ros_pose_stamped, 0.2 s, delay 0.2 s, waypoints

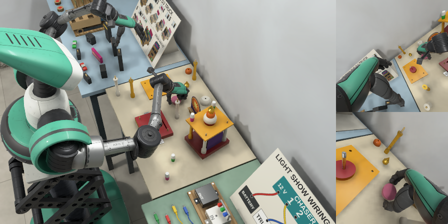R 598 100 24, 0 0 -100, 98 18 0, 58, tips 15 11 125, 24 83 126, 6 84 125, -10 40 66, -22 39 60. L 442 271 301, 0 0 -100, -100 0 0, 96, tips 15 12 123, 21 -106 124, 4 -106 125, -13 -107 122, -28 -104 102. Base. Camera 126 -907 1265, 25 59 -77, 92 -39 0
right_pose: {position: {x: 0.5980, y: 0.1001, z: 0.0244}, orientation: {x: 0.640, y: 0.769, z: -0.001, w: 0.001}}
right_gripper: {position: 0.0578}
right_thumb: {thumb_x: 0.0151, thumb_y: 0.0106, thumb_z: 0.1245}
right_index: {index_x: 0.0238, index_y: 0.0830, index_z: 0.1256}
right_middle: {middle_x: 0.0064, middle_y: 0.0837, middle_z: 0.1253}
right_ring: {ring_x: -0.0098, ring_y: 0.0398, ring_z: 0.0664}
right_little: {little_x: -0.0215, little_y: 0.0393, little_z: 0.0599}
left_pose: {position: {x: 0.4420, y: 0.2706, z: 0.3010}, orientation: {x: 0.707, y: -0.707, z: 0.000, w: 0.000}}
left_gripper: {position: 0.0960}
left_thumb: {thumb_x: 0.0151, thumb_y: 0.0120, thumb_z: 0.1231}
left_index: {index_x: 0.0211, index_y: -0.1057, index_z: 0.1242}
left_middle: {middle_x: 0.0040, middle_y: -0.1062, middle_z: 0.1253}
left_ring: {ring_x: -0.0125, ring_y: -0.1069, ring_z: 0.1215}
left_little: {little_x: -0.0281, little_y: -0.1044, little_z: 0.1022}
base: {forward: 0.0000, left: 0.0000, turn_left: 0.000}

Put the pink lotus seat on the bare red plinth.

right_pose: {position: {x: 0.5985, y: 0.1005, z: 0.0235}, orientation: {x: 0.643, y: 0.766, z: 0.001, w: 0.002}}
right_gripper: {position: 0.0548}
right_thumb: {thumb_x: 0.0151, thumb_y: 0.0136, thumb_z: 0.1245}
right_index: {index_x: 0.0238, index_y: 0.0800, index_z: 0.1256}
right_middle: {middle_x: 0.0064, middle_y: 0.0807, middle_z: 0.1253}
right_ring: {ring_x: -0.0099, ring_y: 0.0399, ring_z: 0.0662}
right_little: {little_x: -0.0212, little_y: 0.0391, little_z: 0.0593}
left_pose: {position: {x: 0.4420, y: 0.2705, z: 0.3012}, orientation: {x: 0.707, y: -0.707, z: 0.000, w: 0.000}}
base: {forward: 0.0000, left: -0.0005, turn_left: -0.001}
